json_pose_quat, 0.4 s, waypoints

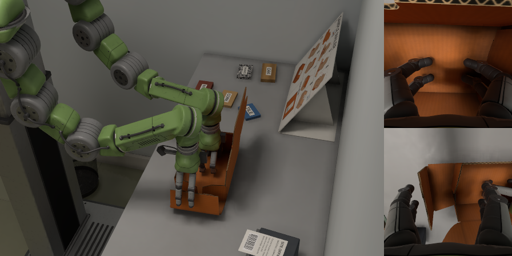R 509 -130 97, -1 7 -100, -6 100 7, 126, tips 19 -74 147, 18 74 147, -18 74 147, -18 -74 146. L 521 53 6, 1 -1 -100, -6 100 -1, 55, tips 18 35 135, 18 -36 136, -18 -36 136, -18 36 135. Base. Camera 876 -1179 1253, -24 72 -65, 96 28 -4
{"right": {"position": [0.509, -0.130, 0.097], "rotation": [0.003, 0.029, -0.999, -0.037], "gripper": 0.126, "thumb": [0.019, -0.074, 0.147], "index": [0.018, 0.074, 0.147], "middle": [-0.018, 0.074, 0.147], "ring": [-0.018, -0.074, 0.146]}, "left": {"position": [0.521, 0.053, 0.006], "rotation": [0.005, -0.029, 1.000, -0.004], "gripper": 0.055, "thumb": [0.018, 0.035, 0.135], "index": [0.018, -0.036, 0.136], "middle": [-0.018, -0.036, 0.136], "ring": [-0.018, 0.036, 0.135]}, "base": [0.000, 0.000, 0.000]}

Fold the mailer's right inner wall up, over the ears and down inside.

{"right": {"position": [0.510, -0.132, 0.072], "rotation": [0.006, 0.029, -0.982, -0.188], "index": [0.018, 0.073, 0.147], "middle": [-0.018, 0.073, 0.147]}, "left": {"position": [0.517, 0.053, -0.008], "rotation": [0.003, -0.031, 1.000, -0.004], "gripper": 0.061, "thumb": [0.018, 0.037, 0.137], "index": [0.018, -0.040, 0.138], "ring": [-0.018, 0.036, 0.137]}}
